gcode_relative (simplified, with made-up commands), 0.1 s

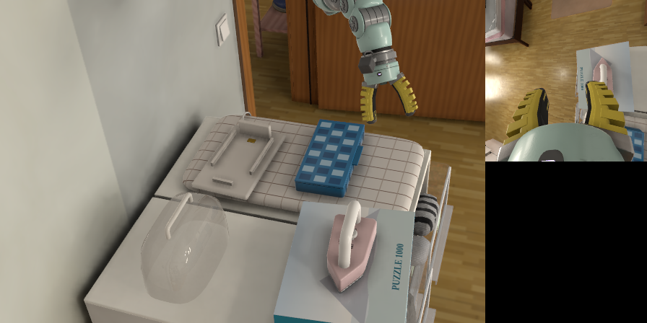R 453 338 488, 11 56 -82, 80 -55 -26, 54. Camera 1145 1253 1329, -29 -71 -64, -89 45 -10

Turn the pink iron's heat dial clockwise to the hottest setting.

G91 G1 X0.1 Y-0.1 Z-4.0 A0.0 B0.0 C0.0 S53.0
